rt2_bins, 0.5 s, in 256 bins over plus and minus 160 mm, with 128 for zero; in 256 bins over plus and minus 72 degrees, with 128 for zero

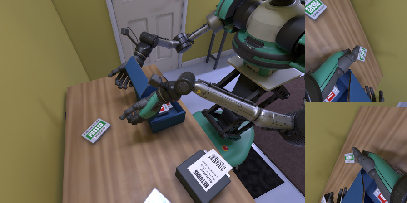R 697 -54 166, 50 83 -26, 51 -52 -69, 0, tips 64 95 80, 23 81 105, 5 84 111, -13 78 106, -32 69 90. L 696 53 165, 50 -83 -27, -50 -53 69, 0, tips 64 -95 79, 23 -80 105, 5 -84 111, -13 -79 106, -32 -69 91. Base. Camera 721 427 552, -20 -65 -73, -93 35 -6

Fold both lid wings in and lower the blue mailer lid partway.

0 99 130 138 128 95 128 255 128 128 128 128 128 128 128 128 128 128 128 128 128 128 128 100 125 138 129 94 128 255 127 127 128 128 128 128 128 128 128 128 128 128 128 128 128 128 128 128
